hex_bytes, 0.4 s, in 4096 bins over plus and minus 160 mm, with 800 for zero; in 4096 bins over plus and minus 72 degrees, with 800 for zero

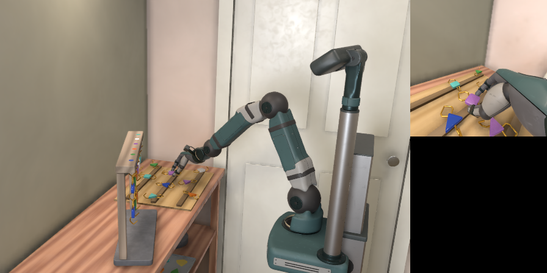R -114 731 1836, -60 80 -5, -21 -10 97, 14, tips 15 26 124, 15 67 125, 6 44 68. Base. Camera 798, 1 30 96, 100 -3 0

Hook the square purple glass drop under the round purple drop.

A283797B07F29C27FFFFF800800800800800800800800800800800800
